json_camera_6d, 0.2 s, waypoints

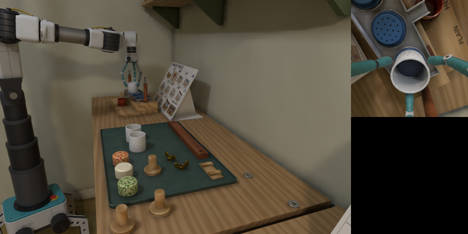R -277 -212 1557, -1 95 32, -83 -19 52, 71, tips 0 -41 199, 37 22 199, -36 21 199. Base. Camera 426, 1 -95 -32
{"arm": {"position": [-0.277, -0.212, 1.557], "rotation": [-0.552, 0.261, -0.792, -0.834, -0.188, 0.519], "gripper": 0.071, "thumb": [0.000, -0.041, 0.199], "index": [0.037, 0.022, 0.199], "middle": [-0.036, 0.021, 0.199]}, "base": [0.000, 0.000, 0.000]}

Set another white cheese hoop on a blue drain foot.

{"arm": {"position": [-0.278, -0.216, 1.555], "rotation": [-0.552, 0.261, -0.792, -0.834, -0.188, 0.519], "gripper": 0.072, "thumb": [0.000, -0.043, 0.200], "index": [0.037, 0.022, 0.199], "middle": [-0.037, 0.021, 0.199]}, "base": [0.000, 0.000, 0.000]}
